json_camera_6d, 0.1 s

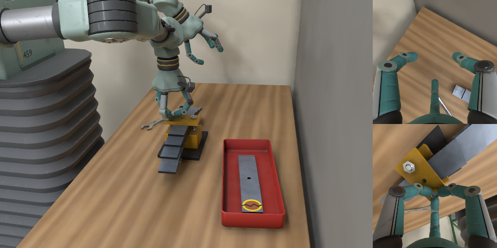R -43 -20 1043, 4 90 44, -98 12 -15, 13, tips 0 -14 132, 12 8 131, -12 7 132. L 85 -257 1271, 64 63 44, 60 -5 -80, 80, tips 0 48 147, 41 -24 147, -41 -24 147. Base. Camera 1368, -4 -90 -44
{"right": {"position": [-0.043, -0.020, 1.043], "rotation": [0.183, 0.423, -0.888, -0.982, 0.117, -0.146], "gripper": 0.013, "thumb": [0.000, -0.014, 0.132], "index": [0.012, 0.008, 0.131], "middle": [-0.012, 0.007, 0.132]}, "left": {"position": [0.085, -0.257, 1.271], "rotation": [0.480, -0.778, 0.405, 0.598, -0.048, -0.800], "gripper": 0.080, "thumb": [0.000, 0.048, 0.147], "index": [0.041, -0.024, 0.147], "middle": [-0.041, -0.024, 0.147]}, "base": [0.000, 0.000, 0.000]}

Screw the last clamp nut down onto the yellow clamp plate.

{"right": {"position": [-0.042, -0.020, 1.043], "rotation": [-0.374, 0.420, -0.827, -0.927, -0.129, 0.353], "gripper": 0.000, "thumb": [0.000, -0.011, 0.130], "index": [0.008, 0.004, 0.128], "middle": [-0.007, 0.003, 0.128]}, "left": {"position": [0.085, -0.257, 1.271], "rotation": [0.480, -0.778, 0.405, 0.598, -0.048, -0.800], "gripper": 0.080, "thumb": [0.000, 0.048, 0.147], "index": [0.041, -0.024, 0.147], "middle": [-0.042, -0.024, 0.147]}, "base": [0.000, 0.000, 0.000]}
